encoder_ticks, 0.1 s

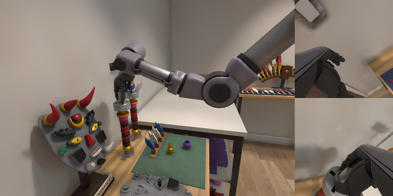R joints 37 0 75 -19 -80 40, 664 -321 291, 7 8 -99, 76 -64 0, 26, tips 15 24 124, 22 64 126, 5 64 125, -12 43 56, -28 40 50. L joints 25 25 92 25 -80 1, 592 424 282, 0 0 -100, -100 0 0, 96, tips 15 12 123, 26 -105 124, 5 -106 125, -16 -106 122, -40 -102 103. Torso joints 650. Base. Camera 307 264 500, 35 -89 -30, -94 -34 -6
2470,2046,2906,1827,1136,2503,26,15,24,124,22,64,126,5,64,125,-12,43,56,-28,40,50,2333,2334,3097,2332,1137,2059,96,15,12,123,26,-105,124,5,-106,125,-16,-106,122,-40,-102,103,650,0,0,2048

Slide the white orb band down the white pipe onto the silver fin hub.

2474,2039,2897,1808,1134,2498,26,14,23,124,22,65,126,5,65,125,-12,43,56,-28,40,50,2333,2334,3098,2332,1137,2059,96,15,12,123,26,-105,124,5,-106,125,-16,-106,122,-40,-102,103,650,0,0,2048
